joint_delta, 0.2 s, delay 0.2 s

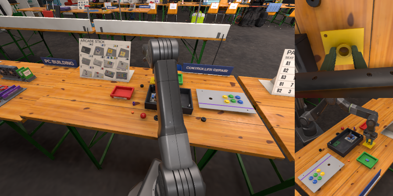R joints -35 55 45 0 80 -71, 648 332 50, 0 0 -100, 96 28 0, 33. Torso joints 380. Base. Camera -93 39 569, 67 33 -67, 45 -90 0

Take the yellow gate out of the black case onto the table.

R500511525499459500514
